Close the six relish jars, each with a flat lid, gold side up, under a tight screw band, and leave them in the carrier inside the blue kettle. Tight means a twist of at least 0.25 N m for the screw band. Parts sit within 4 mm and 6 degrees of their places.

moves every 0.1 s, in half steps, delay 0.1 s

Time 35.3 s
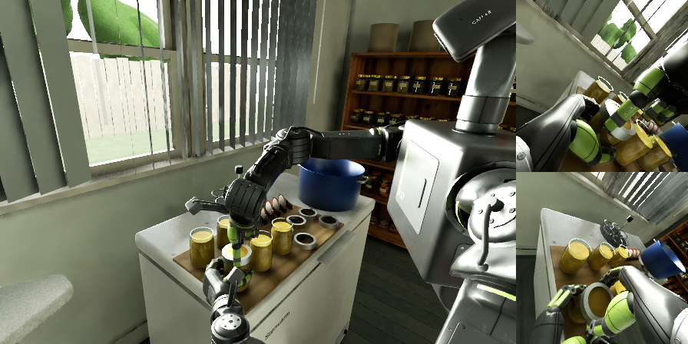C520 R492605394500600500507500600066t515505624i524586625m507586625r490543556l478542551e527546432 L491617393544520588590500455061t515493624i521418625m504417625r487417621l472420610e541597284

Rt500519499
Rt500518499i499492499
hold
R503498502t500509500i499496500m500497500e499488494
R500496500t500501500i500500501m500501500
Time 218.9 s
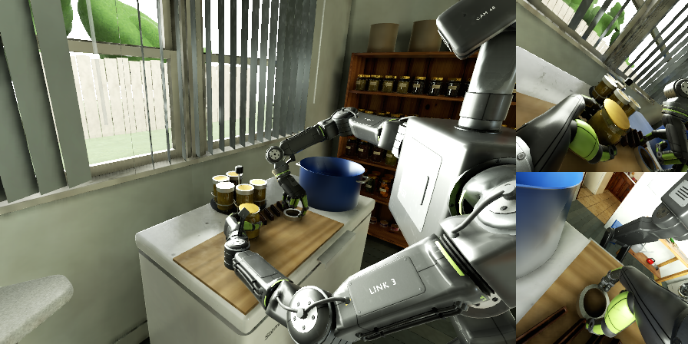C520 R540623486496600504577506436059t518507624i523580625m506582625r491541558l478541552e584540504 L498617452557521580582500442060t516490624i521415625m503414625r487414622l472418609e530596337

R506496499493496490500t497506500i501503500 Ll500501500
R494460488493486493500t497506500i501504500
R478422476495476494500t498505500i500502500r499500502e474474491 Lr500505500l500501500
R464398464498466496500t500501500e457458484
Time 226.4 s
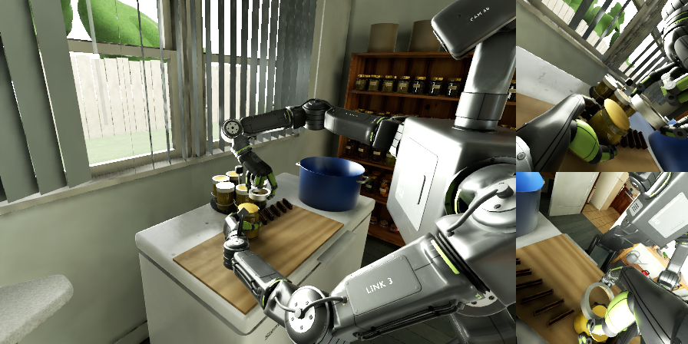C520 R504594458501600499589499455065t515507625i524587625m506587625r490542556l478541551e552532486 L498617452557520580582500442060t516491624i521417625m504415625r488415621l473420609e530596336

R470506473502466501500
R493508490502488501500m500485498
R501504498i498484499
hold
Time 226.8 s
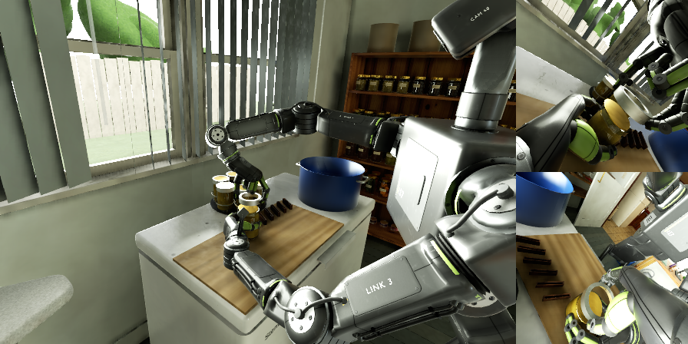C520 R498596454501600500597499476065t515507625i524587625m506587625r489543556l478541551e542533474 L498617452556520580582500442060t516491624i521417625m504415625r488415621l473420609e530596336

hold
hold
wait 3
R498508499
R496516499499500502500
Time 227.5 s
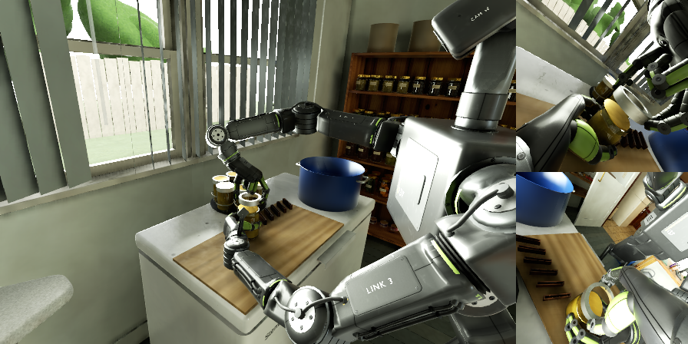C520 R498596454500600500597500475065t515507625i524587625m506587625r489543556l478541551e542533473 L498617452556520580582500442060t516491624i521417625m504415625r488415621l473420609e530596336

R496520499
R497518500
R500516497
R502514497
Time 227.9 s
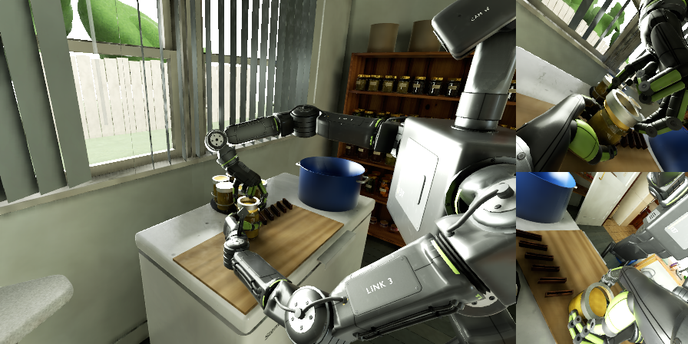C520 R497600454500600499597500476065t515507625i524587625m506587625r489543556l478541551e541536473 L498617452556520580582500442060t516491624i521417625m504415625r488415621l473420609e530596336

R505510496
R505504496
R506500495
R509502494
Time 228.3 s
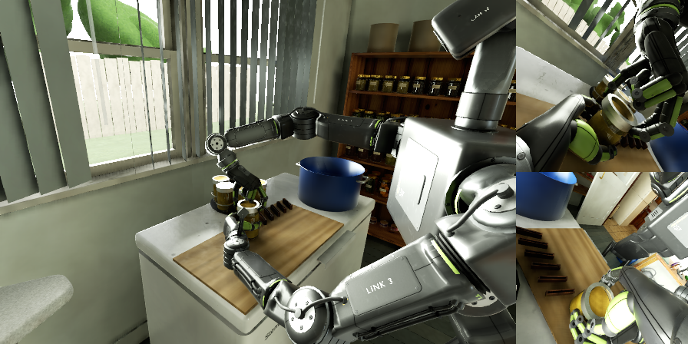C520 R497602453500600499597500476065t515507625i524587625m506587625r489543556l478541551e541537473 L498617452556521580582500442060t516491624i521417625m504415625r488415621l473420609e530596336

R509502494 Lm501511499r501505500l499501500
R506502495
hold
Rt502532495
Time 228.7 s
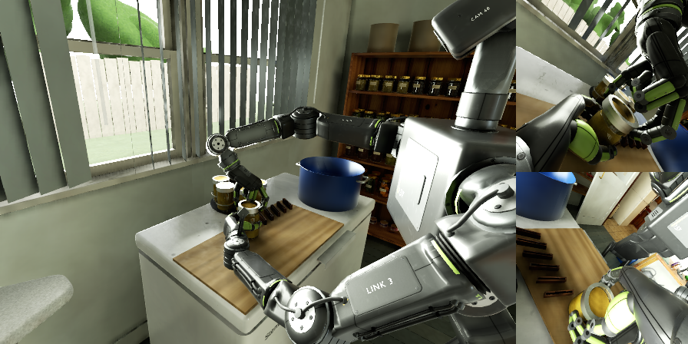C520 R498602453500600500597500475065t515506624i524586625m506586625r489543556l478541551e542537474 L498617452557520580582500442060t516491624i521417625m505415626r488415622l472420609e530596336

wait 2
R504504495 Li498519497l501500500
R504506495
R504506495502520501500t501531496i499486499
R502504497502556501500t501530496m500487498
R504502498499582502500t501529496i499487499m500488498 Ll500502500
R503502500499592502500t502528497
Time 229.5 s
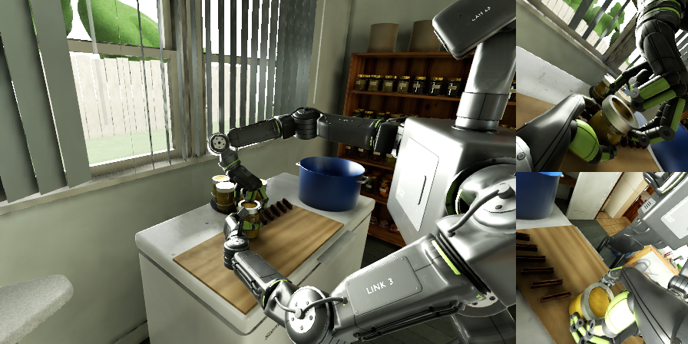C520 R498603453500600500591500458065t515506624i525586625m506585625r489543556l478541551e543538476 L498617452557520580582500442060t516491624i520417625m505415626r488415622l473419609e530596336

R501500498500594500500i498488499
R501498498500594500500t503527497 Lt501462491l500500501
R502498497499594502500
R502498497499592502500
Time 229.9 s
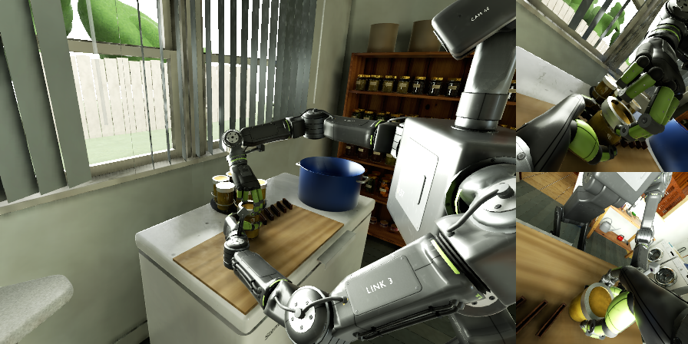C520 R498604453500600501543501410065t515506624i524586625m506586625r489543556l478541551e555540488 L498617452557521580582500442060t516491624i520417625m504415626r488416622l473420609e530596336

R501500498499592502500
R501500498499594502500
R503502500499596502500
R503502500500594500500t501528497i499486500
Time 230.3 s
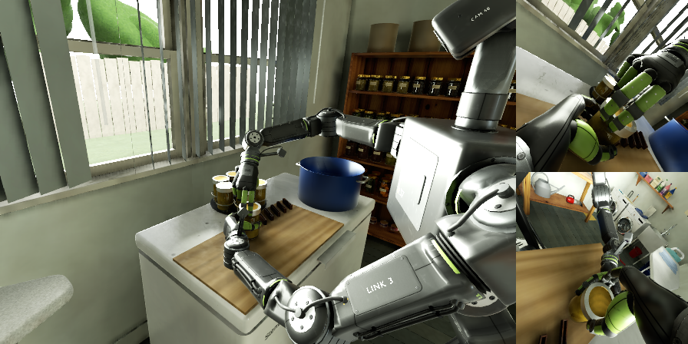C520 R498604453500600501466501406065t515506624i524587625m506586625r489543556l478541551e574539500 L498617452556521580582500442060t516491624i520416625m504415626r488415622l473419610e530596336

R503502500500588500500
R503502500500580500500
R504504498500568500500
R504504498500562500500t502529496i498485499m500485498
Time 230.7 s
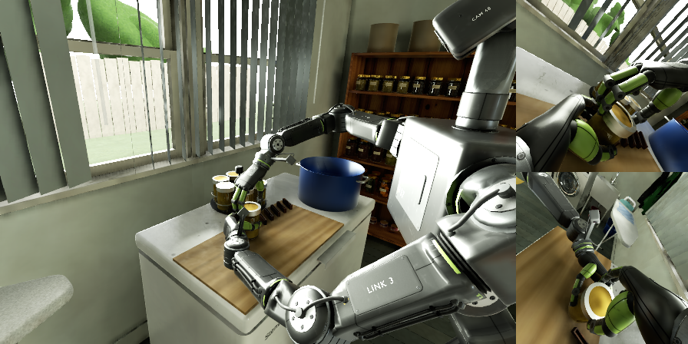C520 R498604453500600500421500439065t515507624i525587625m506587625r489543556l478541551e580536503 L498617452556521580582501442060t516491624i520416625m504415626r488415622l473419610e530596336

R504502498500566500500
R504504498501574498500t504530496 L501498498500498500500
R504504498500586497500
R504504498500594497500 L500500497500500500500
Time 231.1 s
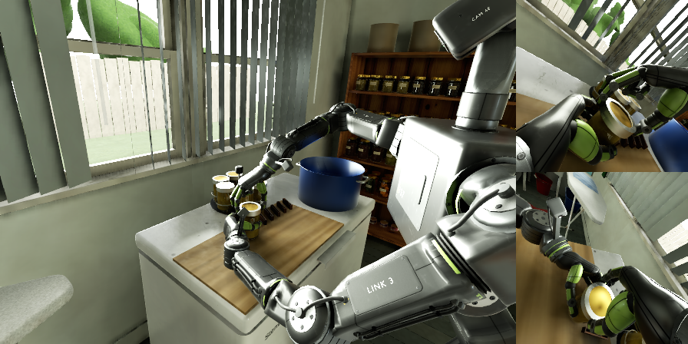C520 R498605453500600500400500492065t514507624i524587625m506587625r489543556l478541551e579536502 L498617452556521580582501443060t516491624i520416625m504415626r488415622l473419610e530596336

R505504496501594498500t503528497
R505502496501594498500
R502504497501594498500 Li500519498m500511498r500505500l501500500
R502504497502592497500
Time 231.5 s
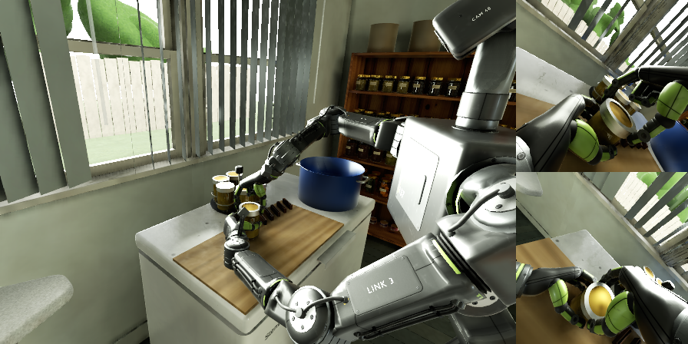C520 R498605453499600499419500559065t515507624i524587625m506587625r489543556l478541551e565539495 L498617452556521580582501442060t516491624i520416625m504415626r488415622l473419610e530596336

R502502497501592496500t501518499i499491500m500491499 L501498498
R502502497500594497500t500503500i500499500m500499500
R502502497500594497500t500501500i500499500
R504502495500592497500t500503500i499499500m500499500r501498510l501498509
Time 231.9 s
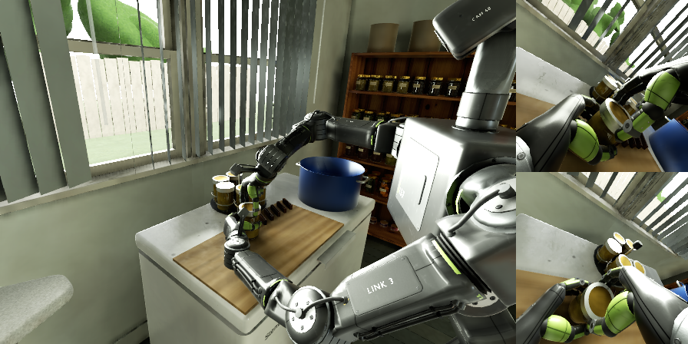C520 R498605453499600499467500594066t515506624i524587625m506587625r489543556l478541551e554542488 L498617452556521580582501442060t516490624i521416625m504415626r488415622l473419610e530596336

R502502497501592498500t501508500i499496500m500496500r501498509l501498508
R502500497501594498500t501515499i499493500m500493499r500499505l501499504
R502500497500594497500t502521499i499489500m500490499r500500497l500500498
R501500496500574500500r500500497
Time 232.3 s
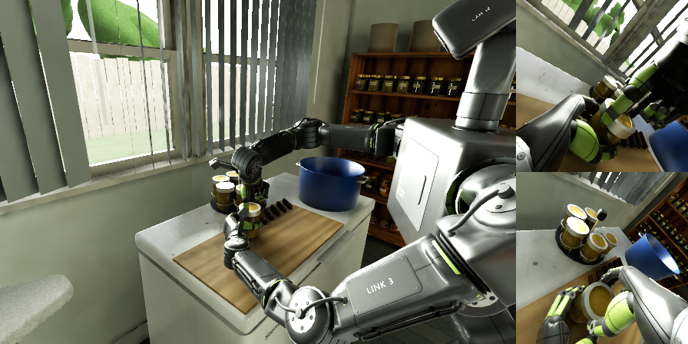C520 R498605453499600500535501594067t515506624i524588625m506587625r490541564l479539558e545546478 L498617452556521580582501442060t516491624i521416625m504415626r488415622l473419610e530596336

R502498497500536500500t501517499i499490500m500491499r500500497l500500498
Rt501515499i499492500m500492499r500500497l501501498
Rt501514499l501501498
Rm500493499r500501497l500501498 Lt500463492l499500500
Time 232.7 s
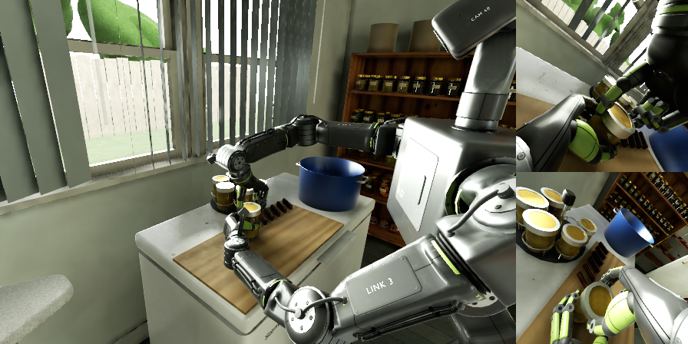C520 R498605453500600500564501576066t515507624i524587625m506587625r490541560l479540555e542544474 L498617452556521580582501442060t516491624i521416625m504415626r488415622l473419610e530596336

R501498498t500507500i499496500m500496500r500500499l500500499e495484496
R500496500t499500500i500499500m500500501r500500501l500499501e495480494 Le500500503
Rt500498500i500502500m500502500l500500502e495488494
R498496499t500496500i500505500m500504500l500500502
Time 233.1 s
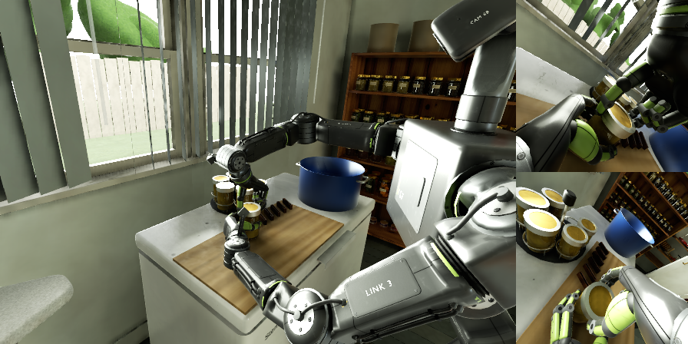C520 R498605453500600500564501577068t515505624i524588625m506588626r490541559l479540554e542541474 L498617452556521580582501443060t516490624i521416625m504415626r488415622l472419610e530596336

R500496500500498500500t500492500i500510500m500509499r500500502l500500502
R501498498500492500500i500508500m500509500l501499503
R502498497502470501500i500504500m500505500r500500502
R502496497502440501500t500499500r500500502l500499503
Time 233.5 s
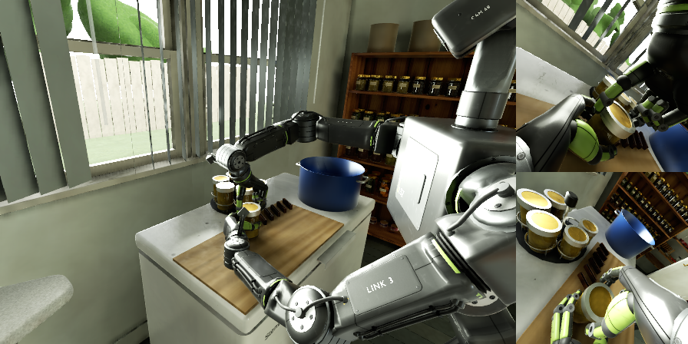C520 R498605453500600499562501578083t515498624i524597625m506595625r490541561l479540556e542540474 L498617452556521580582501443060t516490624i521416625m504415626r488415622l472419610e531596337

R503496500500418500500i499499500
R503496500500406500500r500500502e528476533
R503498500500400500500r500500502l500500501
R502496497500398500500
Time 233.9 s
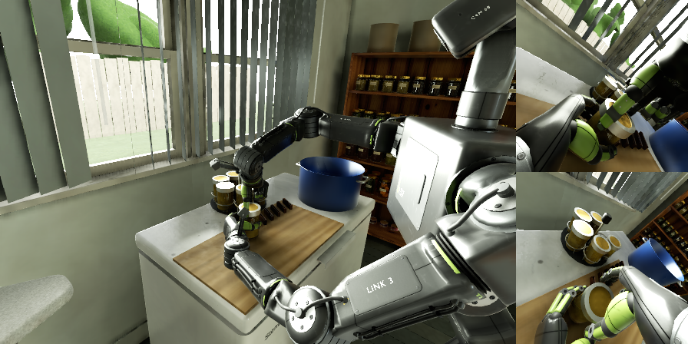C520 R498605453500600500510500599085t515497624i524596625m506597625r491541563l478539559e546536480 L498617452556521580582501443060t516490624i521416625m504415626r488415622l472419610e531596337

R502496497500400500500r500500502e557480551
R502498497499400502500
R502498497499400502500e576490555
R501496498499400502500
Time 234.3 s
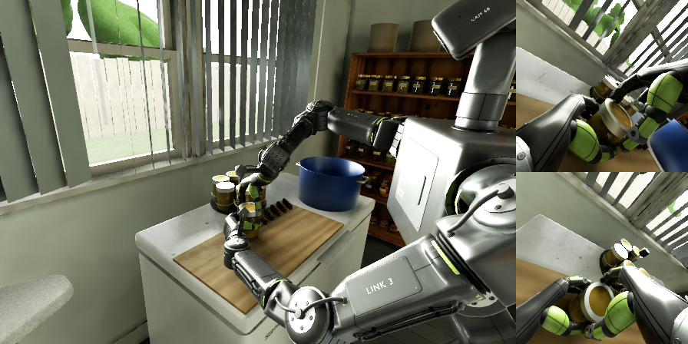C520 R498605453500600500438500578085t515497624i523596625m506597625r491540565l478539559e559533491 L498617452556521580582501443060t516490624i521416625m504415626r488415622l472419610e530596336

R501496498499400502500
R501498498499402502500e570498533
R501498498499410502500
R500496500499424502500
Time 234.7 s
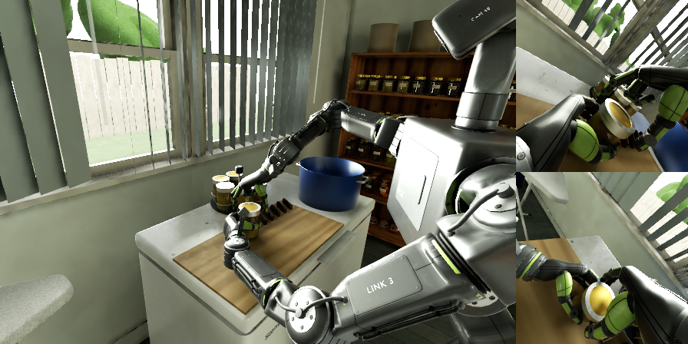C520 R498605453501600500401501514085t515497624i523596625m506597625r491540566l478539559e575532500 L498617452556521580582501443060t516490624i521416625m504415626r488415622l472419610e530596336

R500496500499434502500
R500498500499440502500
R497498500499442502500
R497498500502442501500e493520500
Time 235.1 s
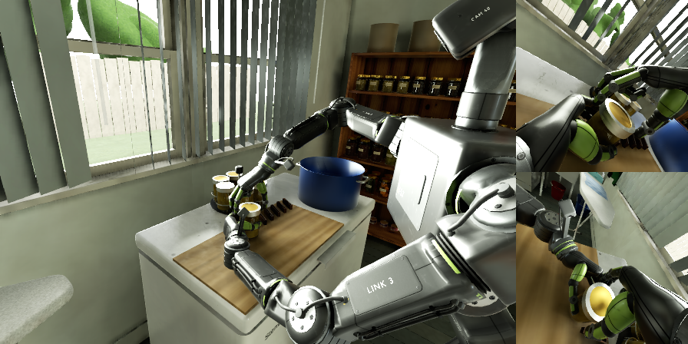C520 R498605453500600500408500462085t515497624i523596625m506597625r491540566l478539559e580530502 L498617452556521580582501443060t516490624i521416625m504415626r488415622l472419610e530596336

R500496497502440501500
R504498498500436500500e487540498
R502498497499426502500
R502498497500416500500t500504500i500496500m500496500
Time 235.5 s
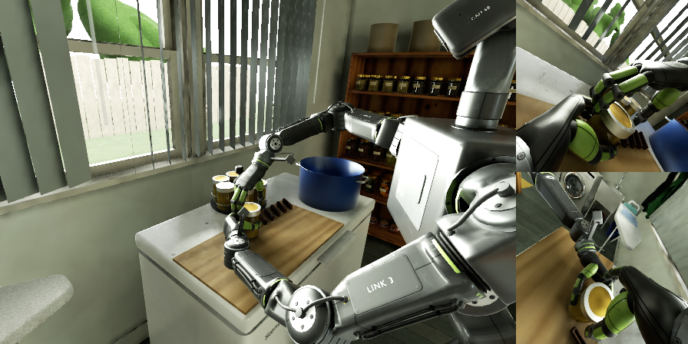C520 R498605453500600500434500425085t515497624i523596625m506597625r491540566l478539559e578536502 L498617452556521580582501443060t516490624i521416625m504415626r488415622l472419610e530596336

R500496497502406501500t501508501m500497500
R500498497502402501500t500503500i500497500m500497500
R500498497500404500500
R502498497500412500500t500505500i500494500m500494500e423506449
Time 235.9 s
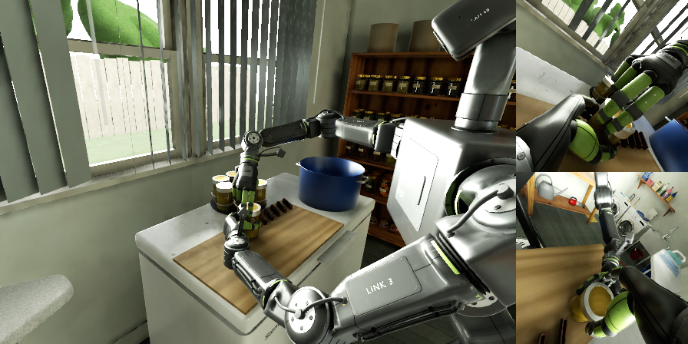C520 R498605453500600500496500400076t515502625i523593625m506594625r491540566l478539559e566542496 L498617452556521580582501443060t516490624i521416625m504415626r488415622l472419610e530596336

R502500497500440500500t500503500i500498500m500498500
R501498498502474501500t501515500i500493500m500493499r499500499l501501499
R503500500503492500500t500499500i500495500m500495500r500500501l501500500
Rm500495500
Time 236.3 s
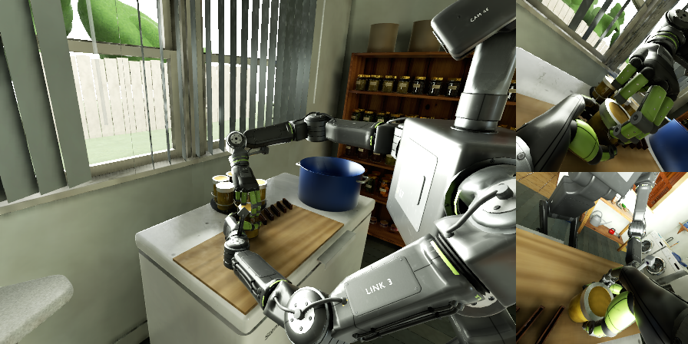C520 R498605453500600499540499408070t515504624i523589625m506590625r490540566l479539559e556543489 L497617452556521580582501443060t516490624i521416625m504415626r488415622l472419610e530596336

Rt500508500r500500501
Rt501526498i500491500m500491499r500500497l500500498
Rt502539494i499484499m500485497
R501500498500502500500t502539493i499482499m500483497l501500497
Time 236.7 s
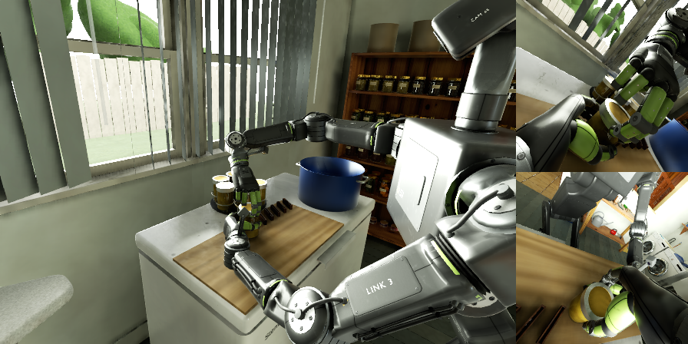C520 R498605453500600500541500409067t515505624i524587625m506587625r490540566l479539559e555543489 L498617452556521580582501443060t516490624i521416625m504415626r488415622l472418610e530596336

R502500497500510500500t503539492i499480498m500481496r500500497l501500497
R502500497502546501500
R504500498500584500500t503538493m499482497r500500497l500500498
R504500498500602500500t503536494i498482499m499483497r500500497l500500498e580490550
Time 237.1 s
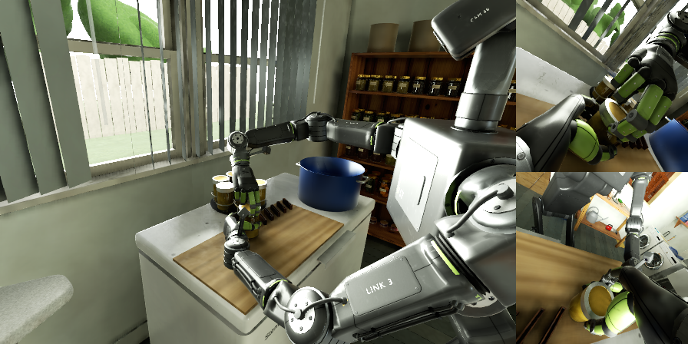C520 R498605453500600500526500404065t515507624i525587625m507587625r491540562l479539555e559543491 L498617452556521580582501442060t516490624i521416625m504415626r488415622l472418610e530596336

R504500498500604500500t503533495i498484499m499485498l500500498
R502500497499594502500t504530496i498485499m500486498r500501497l500501498
R502500497499584502500t504528496i498486499m500487498e548470520 Le502500501
R502500497500576500500t504527497l500501499
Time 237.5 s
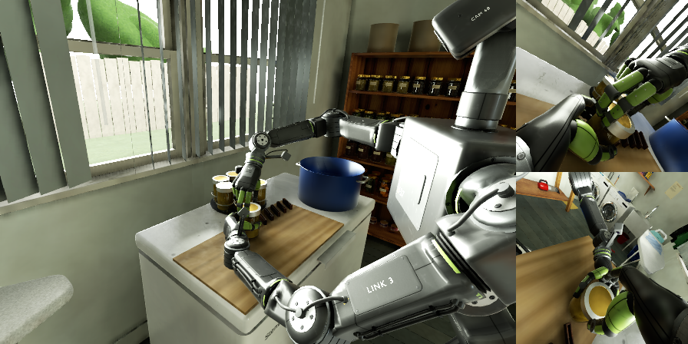C520 R498605453500600500448500415065t515507624i524587625m506587625r491541558l479540553e577538502 L498617452556521580582501442060t516490624i521416625m504415626r488415622l472418610e530596336

R502500497498568499500t503526497m500488498r499501499l500501499
R504500495498562499500r499501499
R504502495500560500500t502527497l500501499e506496502
R504502495500560500500t503530496i499485499m500487498r500501499l500501499
